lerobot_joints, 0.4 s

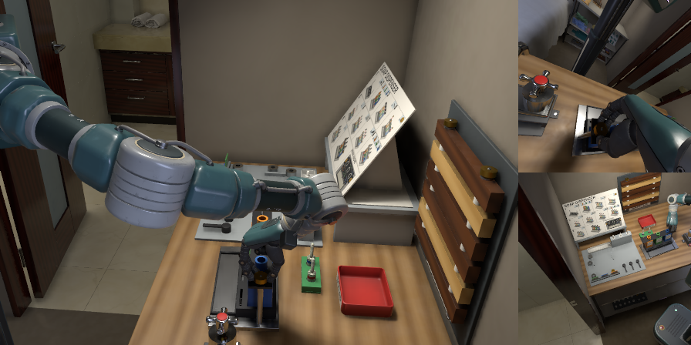R joints 74 62 -97 72 121 -87 -124, 455 -353 140, 0 0 -100, -61 79 0, 18, tips 12 30 124, 25 64 125, 6 62 124, -10 40 60, -21 40 55. Torso joints 857. Base. Camera 125 -987 750, 40 79 -47, 90 -44 2
{"j1.pos": 74.4, "j2.pos": 61.9, "j3.pos": -96.7, "j4.pos": 71.9, "j5.pos": 121.3, "j6.pos": -87.3, "j7.pos": -124.2, "grip.pos": 19, "thumb_x.pos": 11.8, "thumb_y.pos": 29.7, "thumb_z.pos": 123.9, "index_x.pos": 24.5, "index_y.pos": 63.9, "index_z.pos": 125.4, "middle_x.pos": 6.1, "middle_y.pos": 61.7, "middle_z.pos": 124.4, "ring_x.pos": -9.5, "ring_y.pos": 40.0, "ring_z.pos": 60.1, "little_x.pos": -21.0, "little_y.pos": 39.7, "little_z.pos": 54.6, "t1.pos": 856.9, "forward.pos": 0.0, "left.pos": 0.0, "turn_left.pos": 0.0}

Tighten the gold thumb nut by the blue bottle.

{"j1.pos": 73.2, "j2.pos": 68.1, "j3.pos": -96.5, "j4.pos": 76.9, "j5.pos": 126.8, "j6.pos": -74.8, "j7.pos": -108.7, "grip.pos": 25, "thumb_x.pos": 13.3, "thumb_y.pos": 26.9, "thumb_z.pos": 124.2, "index_x.pos": 24.2, "index_y.pos": 68.1, "index_z.pos": 125.2, "middle_x.pos": 6.1, "middle_y.pos": 64.5, "middle_z.pos": 124.1, "ring_x.pos": -9.5, "ring_y.pos": 40.1, "ring_z.pos": 61.7, "little_x.pos": -21.2, "little_y.pos": 39.1, "little_z.pos": 56.5, "t1.pos": 857.1, "forward.pos": -0.1, "left.pos": 0.1, "turn_left.pos": 0.0}
